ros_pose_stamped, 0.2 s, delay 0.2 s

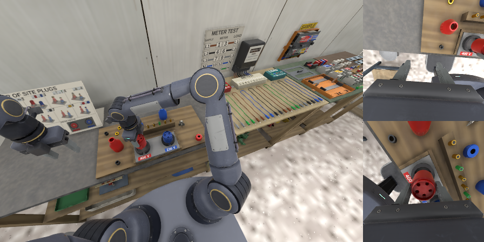R 409 76 137, 0 -1 -100, 93 -38 0, 58. L 368 319 249, 0 0 -100, 0 -100 0, 63. Base. Camera 44 -24 678, 58 -21 -78, -34 -94 0
right_pose: {position: {x: 0.4087, y: 0.0759, z: 0.1367}, orientation: {x: 0.830, y: 0.558, z: -0.001, w: 0.003}}
right_gripper: {position: 0.0582}
left_pose: {position: {x: 0.3682, y: 0.3188, z: 0.2490}, orientation: {x: 1.000, y: 0.001, z: 0.002, w: 0.000}}
left_gripper: {position: 0.0633}
base: {forward: 0.0000, left: 0.0000, turn_left: 0.000}

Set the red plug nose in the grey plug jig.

right_pose: {position: {x: 0.4069, y: 0.0794, z: 0.1207}, orientation: {x: 0.814, y: 0.580, z: 0.001, w: 0.000}}
right_gripper: {position: 0.0485}
left_pose: {position: {x: 0.3678, y: 0.3183, z: 0.2491}, orientation: {x: 1.000, y: 0.001, z: 0.002, w: 0.000}}
base: {forward: -0.0001, left: -0.0001, turn_left: 0.000}
